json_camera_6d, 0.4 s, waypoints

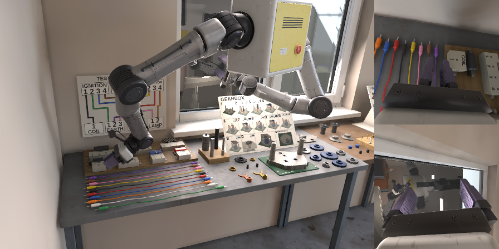R 159 -289 1435, -73 -63 26, 12 -49 -86, 94. L -325 158 1223, -80 60 -3, -28 -33 90, 18. Base. Camera 1411, 3 -94 -35
{"right": {"position": [0.159, -0.289, 1.435], "rotation": [-0.669, 0.603, -0.434, 0.117, -0.491, -0.863], "gripper": 0.094}, "left": {"position": [-0.325, 0.158, 1.223], "rotation": [-0.524, -0.731, -0.437, -0.283, -0.335, 0.899], "gripper": 0.018}, "base": [0.000, 0.000, 0.000]}

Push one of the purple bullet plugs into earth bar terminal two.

{"right": {"position": [0.159, -0.289, 1.436], "rotation": [-0.669, 0.603, -0.434, 0.118, -0.491, -0.863], "gripper": 0.094}, "left": {"position": [-0.327, 0.170, 1.226], "rotation": [-0.511, -0.753, -0.415, -0.227, -0.347, 0.910], "gripper": 0.018}, "base": [0.000, 0.000, 0.000]}
